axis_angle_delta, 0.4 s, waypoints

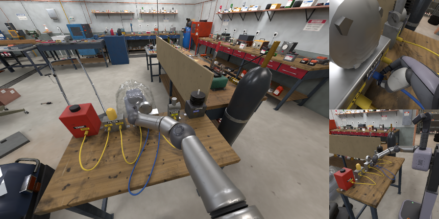R 673 -23 56, 53 18 -83, 2 -98 -20, 3, tips 9 29 103, 13 52 106, 5 37 53, -8 37 47. Base. Camera 130 -22 614, 75 -17 -64, -22 -98 0

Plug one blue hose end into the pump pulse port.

position: -0.3 -0.1 -0.2; rotation: 1.00 -0.04 0.04 12.4; gripper: 0.0; thumb: 0.6 2.6 -1.2; index: 0.6 -3.1 -1.6; middle: 0.0 0.0 0.0; ring: 0.0 0.0 0.0
base: 0.0 0.0 0.0
